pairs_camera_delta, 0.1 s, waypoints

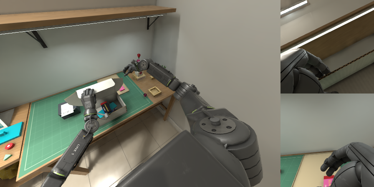R -118 -153 713, -71 60 36, -26 -71 66, 26, tips 13 20 105, 20 58 106, 5 59 106, -8 33 55, -18 33 50. L -289 -1 578, -20 -51 84, 15 83 54, 25, tips 12 -23 104, 18 -59 105, 3 -61 104, -10 -61 101, -23 -60 92. Base. Head -33 47. Camera 661, 0 -68 -73

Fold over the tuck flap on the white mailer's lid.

R: position x=+0 y=+0 z=+1 grip=-1 thumb thumb_x=+0 thumb_y=+1 thumb_z=+0 index index_x=+0 index_y=+0 index_z=+0 middle middle_x=+0 middle_y=+0 middle_z=+0 ring ring_x=+0 ring_y=+0 ring_z=+0 little little_x=+0 little_y=+0 little_z=+0 | L: position x=+0 y=+8 z=+8 rotation rx=-0.6 ry=+0.5 rz=-0.5 grip=+6 thumb thumb_x=+0 thumb_y=+4 thumb_z=+0 index index_x=-1 index_y=-2 index_z=-1 middle middle_x=+0 middle_y=-2 middle_z=+0 ring ring_x=+0 ring_y=-2 ring_z=-1 little little_x=+0 little_y=-1 little_z=+0 | base forward=+1 left=+0 turn_left=+0.0 | head pan=+0.2 tilt=+0.0
